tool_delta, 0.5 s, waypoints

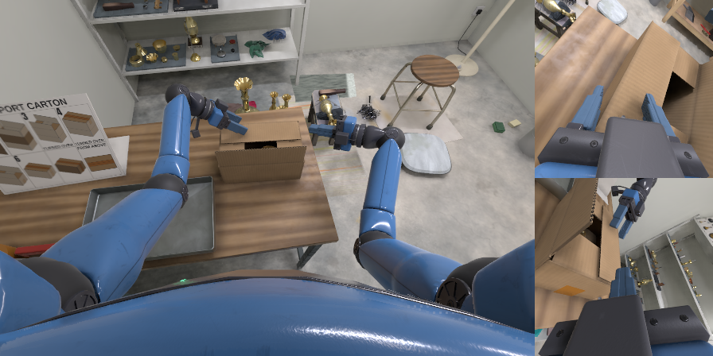R 148 610 504, -90 24 38, -5 -90 43, 0. L -97 670 570, 74 67 9, 36 -27 -89, 63. Base. Head 0 62. Camera 806, 0 88 47, 100 0 0

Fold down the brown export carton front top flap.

R610532536522479546500 L495499504500499500499 B500500500
